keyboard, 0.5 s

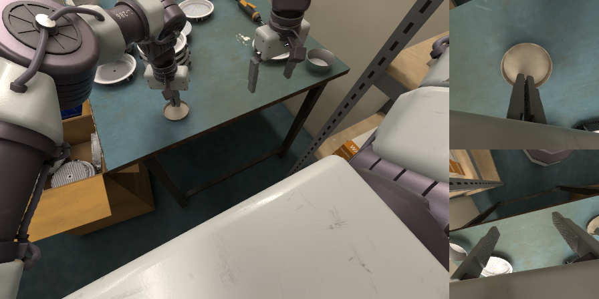R 121 368 416, 0 100 0, -89 0 -46, 104. L -156 491 435, 0 100 -1, -100 0 6, 4. Camera 504, 0 87 48, 100 0 0

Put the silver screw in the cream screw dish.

L> f10 x4
